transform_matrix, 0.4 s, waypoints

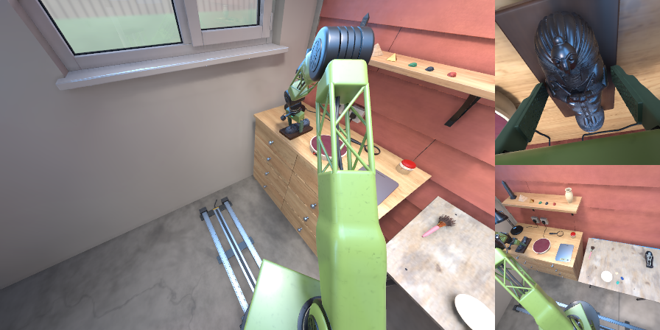R 1001 241 861, 26 -18 -95, 58 81 0, 88. Base. Camera 15 222 1488, 64 23 -73, 34 -94 0
matrix: -0.770 0.583 0.259 1.001 0.553 0.813 -0.184 0.241 -0.318 0.001 -0.948 0.861; gripper: 0.088
base: 0.000 0.000 0.000

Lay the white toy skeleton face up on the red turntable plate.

matrix: -0.781 0.571 0.253 0.976 0.542 0.821 -0.180 0.243 -0.311 -0.003 -0.951 0.907
